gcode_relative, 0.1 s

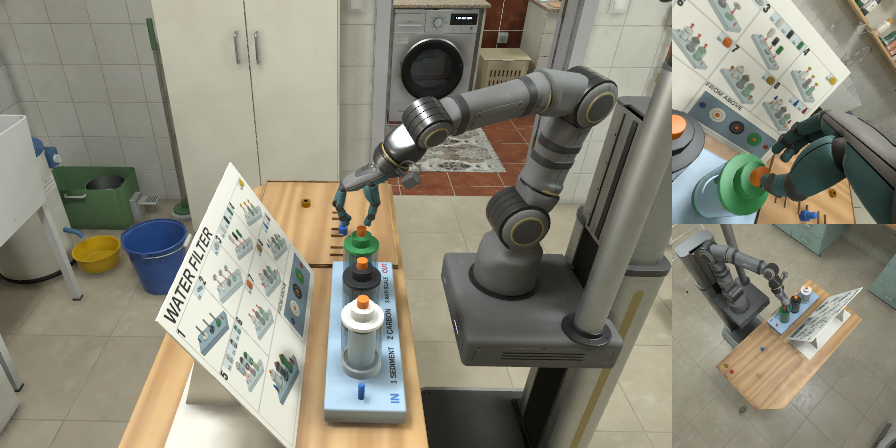R 388 114 195, 0 0 -100, 97 -23 0, 24, tips 13 21 105, 20 58 106, 6 58 105. Base. Camera 408 883 684, 2 -84 -55, -100 -2 0

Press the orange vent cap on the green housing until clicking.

G91 G1 X1.9 Y-0.7 Z-1.9 A0.0 B0.0 C0.0 S24.5
